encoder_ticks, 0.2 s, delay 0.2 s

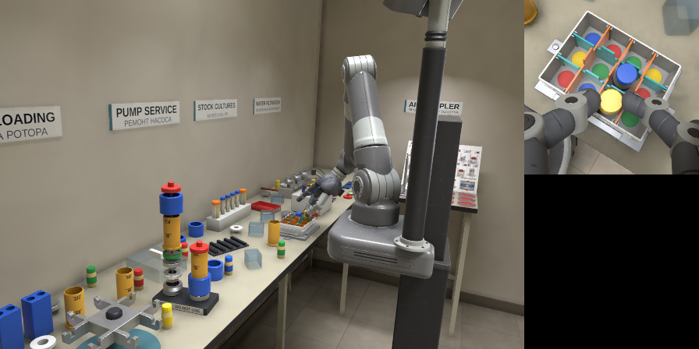R joints 53 24 -19 128 45 60 -72, 351 -325 95, 54 22 -81, 42 -91 3, 19, tips 0 -23 175, 30 98 175, 0 19 177, -30 96 176. Torso joints 696. Base. Camera -73 1228 595, 37 -90 -22, -92 -39 3
2651,2320,1834,3507,2563,2734,1233,19,0,-23,175,30,98,175,0,19,177,-30,96,176,696,0,0,2048

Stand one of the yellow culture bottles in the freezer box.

2657,2340,1841,3508,2586,2725,1209,17,0,-24,175,30,98,175,0,20,177,-30,96,176,696,0,0,2048
